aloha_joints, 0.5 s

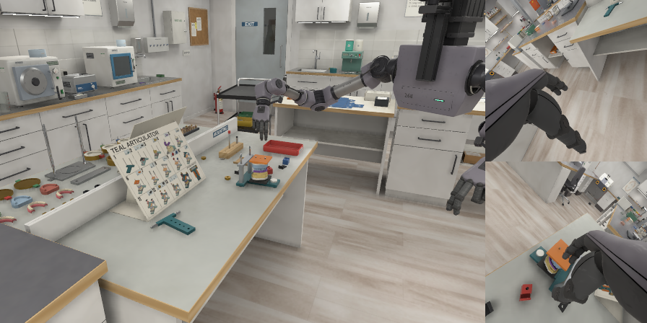R joints 21 55 93 80 -85 -39, 501 -488 200, -2 0 -100, 69 72 -2, 58, tips 15 10 124, 24 83 125, 5 83 125, -11 40 66, -27 38 59. L joints 7 41 129 40 -89 16, 470 360 214, 0 0 -100, -98 17 0, 96, tips 15 10 124, 26 -103 125, 5 -104 125, -11 -40 66, -27 -37 59. Torso joints 733. Base. Camera 1418 651 650, -53 -76 -37, -82 57 0
[0.122, 0.708, 2.244, 0.697, -1.549, 0.278, 1.00, 0.015, 0.010, 0.124, 0.026, -0.103, 0.125, 0.005, -0.104, 0.125, -0.011, -0.040, 0.066, -0.027, -0.037, 0.059, 0.359, 0.956, 1.622, 1.398, -1.489, -0.686, 0.60, 0.015, 0.010, 0.124, 0.024, 0.083, 0.125, 0.005, 0.083, 0.125, -0.011, 0.040, 0.066, -0.027, 0.038, 0.059, 0.733, 0.000, 0.000, 0.000]

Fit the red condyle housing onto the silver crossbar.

[0.123, 0.706, 2.244, 0.696, -1.551, 0.277, 1.00, 0.015, 0.010, 0.124, 0.026, -0.103, 0.125, 0.005, -0.105, 0.125, -0.011, -0.040, 0.066, -0.027, -0.038, 0.059, 0.389, 0.874, 1.425, 1.478, -1.706, -1.259, 0.61, 0.015, 0.010, 0.124, 0.024, 0.082, 0.125, 0.005, 0.083, 0.125, -0.011, 0.040, 0.066, -0.027, 0.038, 0.059, 0.733, 0.000, 0.000, 0.000]
